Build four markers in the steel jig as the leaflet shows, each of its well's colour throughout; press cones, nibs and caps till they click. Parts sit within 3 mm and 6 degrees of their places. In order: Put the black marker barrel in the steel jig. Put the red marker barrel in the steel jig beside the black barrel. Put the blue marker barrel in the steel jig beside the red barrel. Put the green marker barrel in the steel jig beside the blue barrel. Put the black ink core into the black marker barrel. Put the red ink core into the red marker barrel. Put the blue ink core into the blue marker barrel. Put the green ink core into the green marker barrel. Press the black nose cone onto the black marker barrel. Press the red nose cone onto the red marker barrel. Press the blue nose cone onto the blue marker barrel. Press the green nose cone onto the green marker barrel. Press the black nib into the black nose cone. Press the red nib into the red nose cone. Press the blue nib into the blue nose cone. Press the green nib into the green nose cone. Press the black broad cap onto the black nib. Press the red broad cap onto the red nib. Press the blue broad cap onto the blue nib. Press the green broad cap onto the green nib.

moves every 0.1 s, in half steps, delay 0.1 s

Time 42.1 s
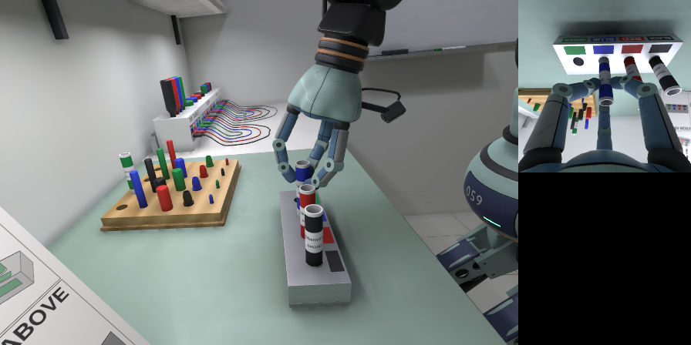C525 R512544340469595499450483415015t500485646i515508646m487507646e590425366

R499510503497500499500
R498510501
R500510500
R502508499
R500504500
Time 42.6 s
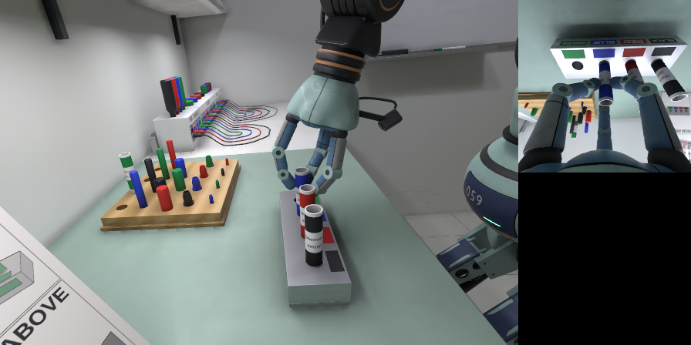C525 R512547340469595497450481416015t500485646i515508646m487507646e588426365

R500502500
hold
hold
Rt500504498i494496497m503498499
R500502500t500499500i499500500m501500500
Rt500498500i502501500m498501500
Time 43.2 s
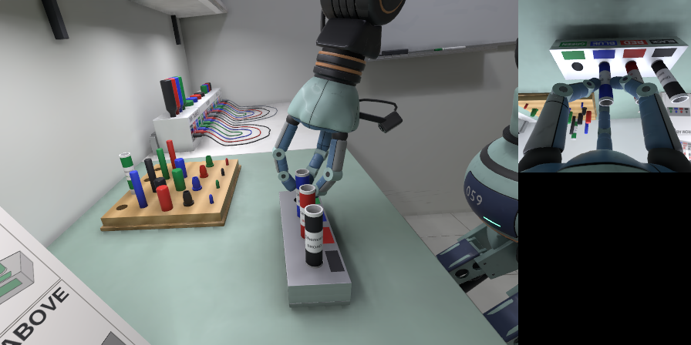C525 R512547340469595497450481416016t500485646i516509646m487507646e588426365

Rt500496500i504502500m496502500
R502496499t500491500i507504500m492505500
R504488498
R502466499i503502500
R495442503
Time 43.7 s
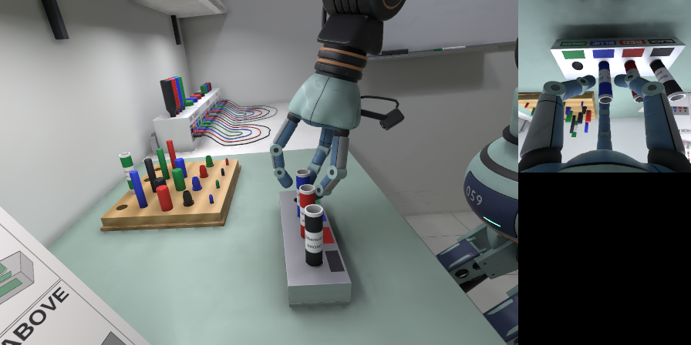C525 R512546340469595497450481416032t500476646i522512647m480511646e589426365

R478424509501500502500m499501500
R460418517
R436438529502500504500
R416466539
R405494542502500504500
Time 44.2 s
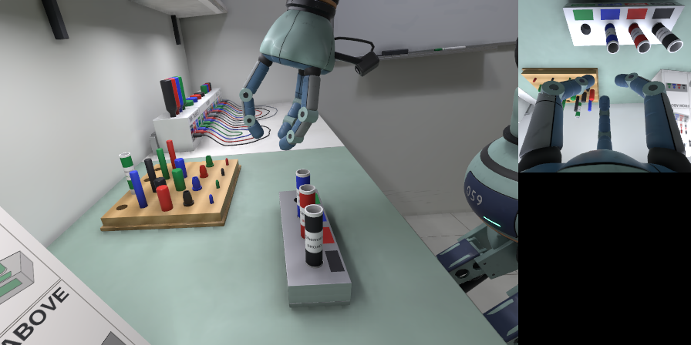C525 R501527345467594498451481415035t500474646i523513647m478512647e594423369

R401508544501500506500
R404514545502502508500
R406514544502502508500
R404514545504500507500
R404516545503500505500
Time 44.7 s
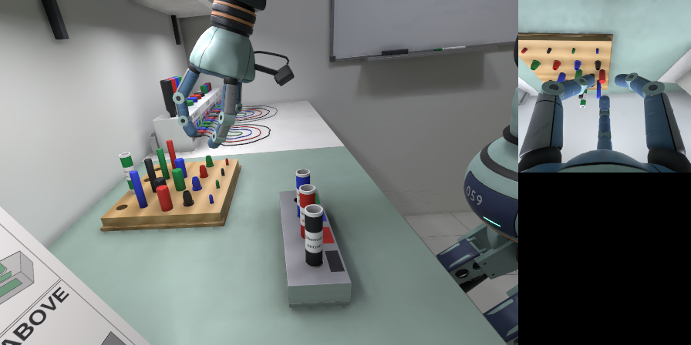C525 R475529357463593499451480415035t500474646i523513647m478512647e577433369

R404516545501500506500
R404516545501500506500
R403514543502500508500
R403516543
R405516542
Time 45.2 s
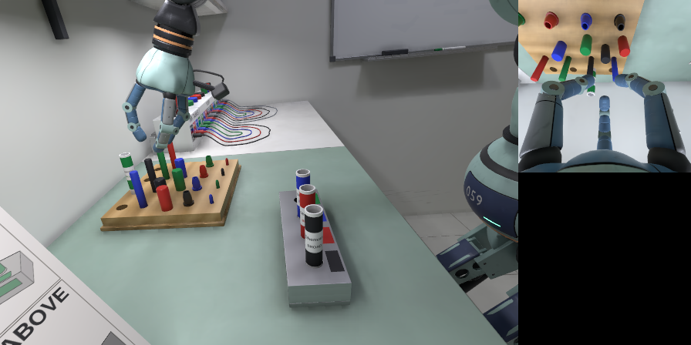C525 R448533369460591500452479415035t500474646i523513647m478512647e559450372

R411514541502500504500
R433516531
R456516519
R478512509
R492508502
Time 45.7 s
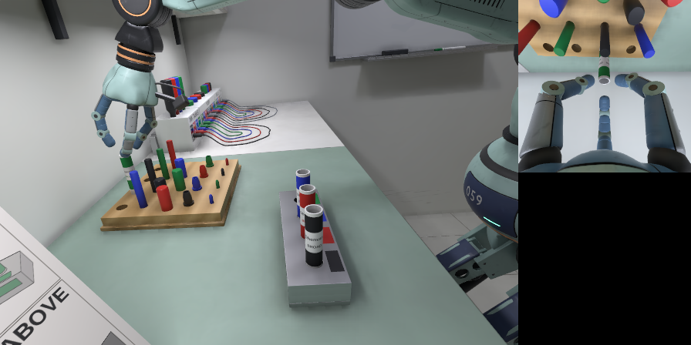C525 R431536378459591501452479415035t500474646i523513647m478512647e544477375

R500504500
hold
R500500500
hold
hold
hold
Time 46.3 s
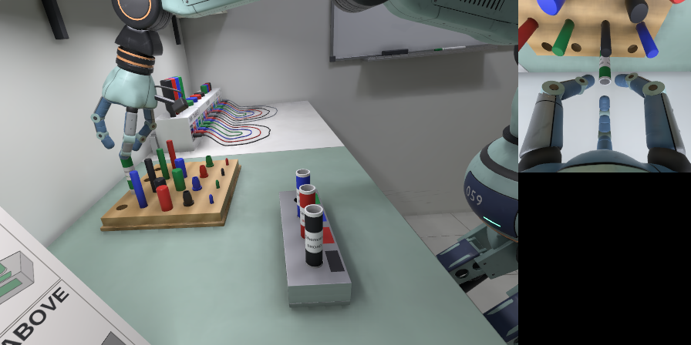C525 R430537378458591501452479415035t500474646i523513647m478512647e543478376

R500522500t500505500i496498500m504498500
R500544500
R499546498i496498500m504498500
R500534500t500505500i496497500m504497500
R500518500i496497500m504497500
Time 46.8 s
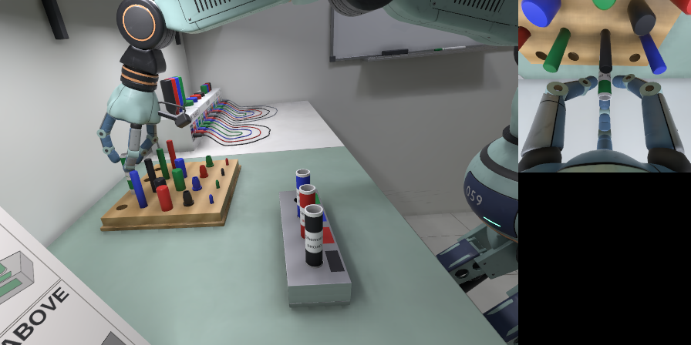C525 R430545378458591501452479415026t500479646i519511647m482510647e543479376

Rt500504500i495497500m504497500
Rt500505500i495498500m505498500
Rt500501500i498499499m502499499
Rt500503498i494497497m506497497
R500496500t500506496i490494494m510494494
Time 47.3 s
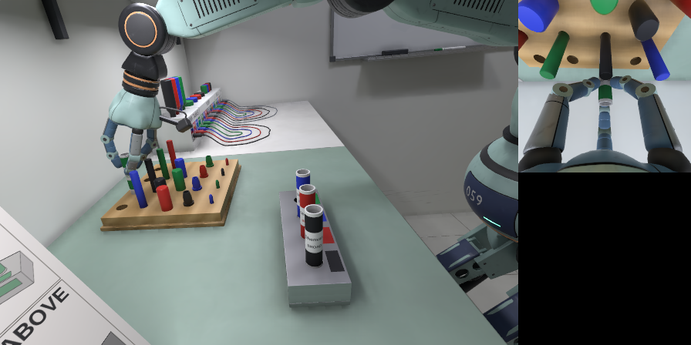C525 R430546378458591501452479415019t500483647i516509647m485508647e543480376

R500476500t500508496i489493494m511494494
R502454499501502502500
R506434499500502504500
R512424497500500509500m509496496
R527422491502500517500
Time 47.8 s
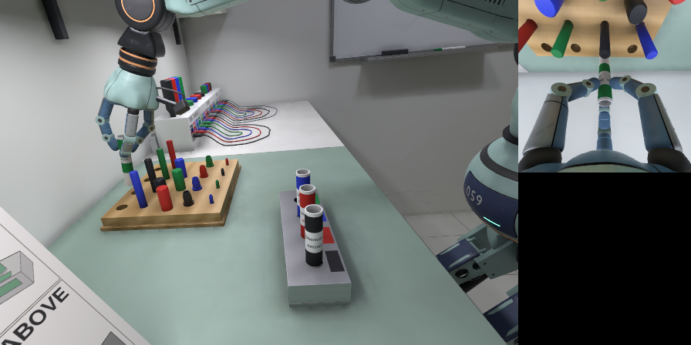C525 R431535378456590501452478415016t500484646i515508646m487507646e544475375

R547426486501500520500
R570438479499500507500
R584456477500500491500
R591478473499500480500
R594498470499500476500
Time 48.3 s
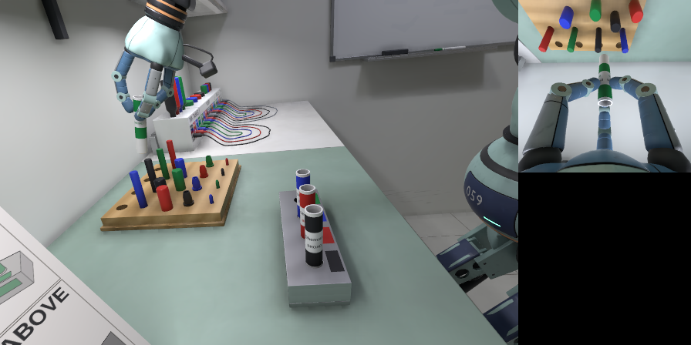C525 R447519373450587502454475415016t500484646i515508646m487507646e561447374

R596512469500500478500
R597520471499500480500
R594524470499500485500
R595528471499500489500
R595532471500500491500
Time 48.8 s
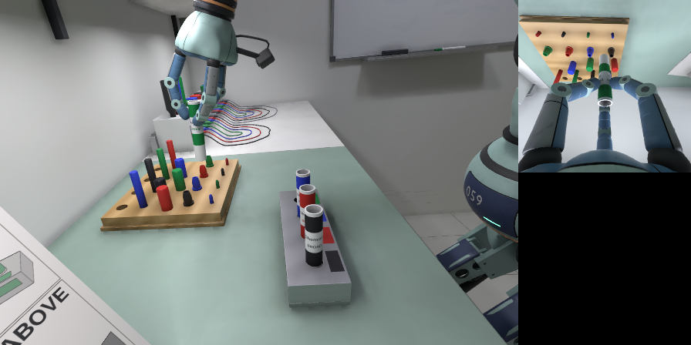C525 R474523364464593501450482415016t500484646i515508646m487507646e575434371

R595532471i490492494m508495496
R594532470499500494500
R595530471499500494500
R591530471
R585528474500498496500
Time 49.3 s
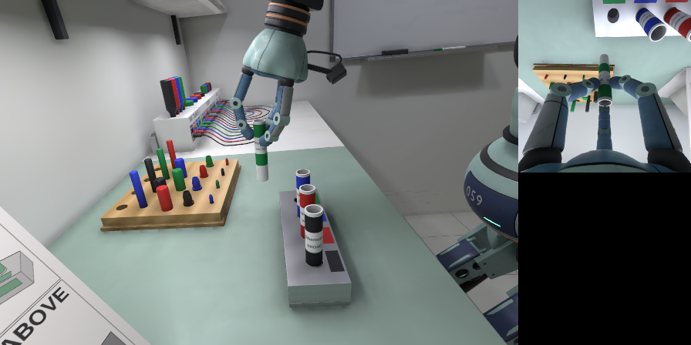C525 R500532356468595501449484415016t500484646i515507646m487507646e589425370

R564526480
R541522489
R520516495
R505508497
hold
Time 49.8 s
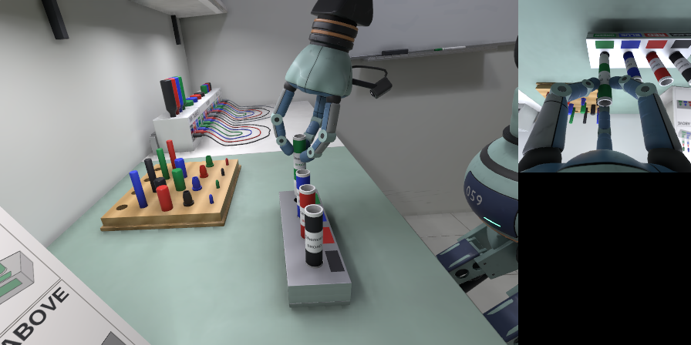C525 R513538353470595501450485415016t500484646i515507646m487507646e595422370

hold
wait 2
Rt500508496m507495496
hold
hold
R500502500
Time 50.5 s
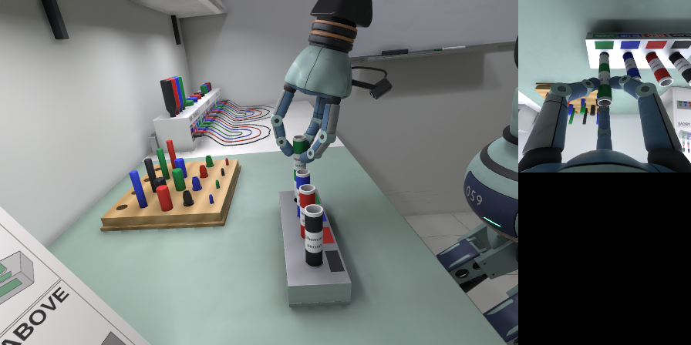C525 R513538352470595501450485415016t500484646i515507646m487506646e595422370

R499508498
R497510499
R497512499
R500512500
R500512500
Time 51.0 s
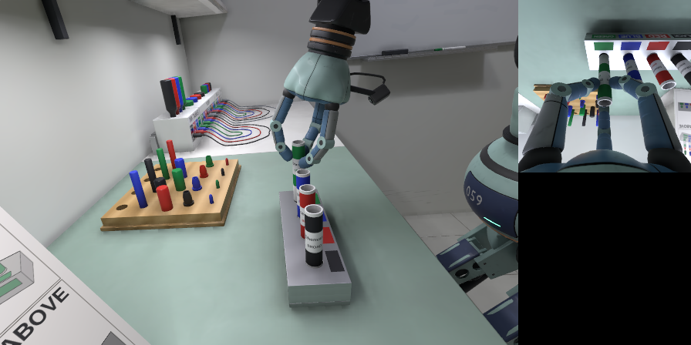C525 R512541352470595501450485415016t500484646i515507646m487506646e593423370

R500510500m507496497
R500510500
R500510500
R501512502
R501512502
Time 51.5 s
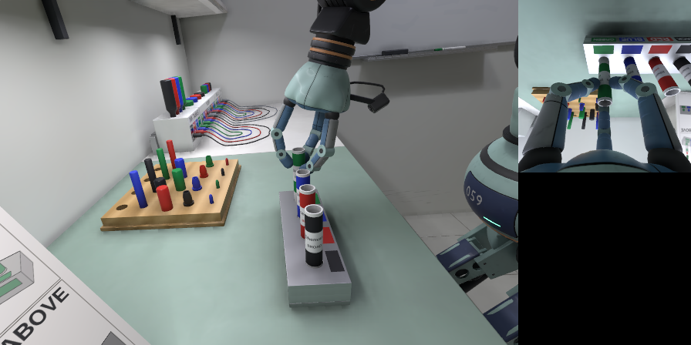C525 R512543352470595501450485415016t500484646i515507646m487506646e592424369

R498510501497500499500
R498510501
R498512501
R500512500
hold
